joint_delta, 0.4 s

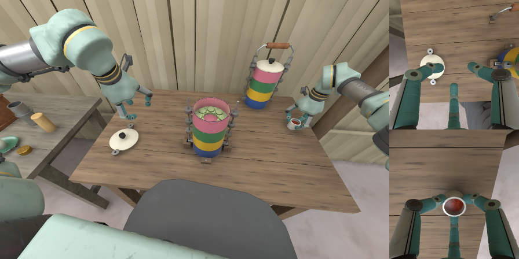R joints 87 33 -90 46 -122 100 -83, 662 -352 34, 7 0 -100, -41 -91 -3, 39, tips 0 -27 146, 23 14 146, -25 15 146. L joints 107 62 -83 131 -131 119 -30, 430 290 201, 36 5 -93, 51 -85 14, 52, tips 0 39 147, 28 -16 147, -27 -16 147. Torso joints 255. Base. Head 12 48. Camera 103 17 509, 65 14 -75, 21 -98 0

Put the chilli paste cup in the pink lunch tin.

R500500500499500500500485t500517493i481488490m520488490 L427624422521392427429484t500492499i497502499m504502499 B500500500
